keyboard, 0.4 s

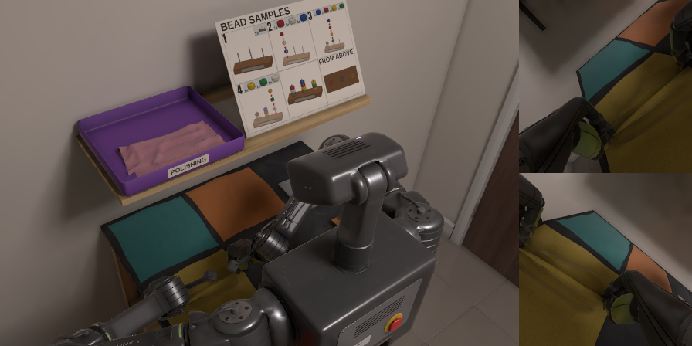R -37 1103 865, -4 100 -3, -62 0 79, 0, tips 14 55 118, 20 60 126, 3 61 124, -12 55 121, -27 57 109. L -206 1105 753, 4 100 1, 51 -1 -86, 0, tips 13 -38 122, 21 -47 124, 4 -55 121, -13 -47 121, -27 -49 109. Base. Camera 1119, 1 65 76, 100 -2 0

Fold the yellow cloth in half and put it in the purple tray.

R> r14 w1 L> d1 r13 middle -1 1 0
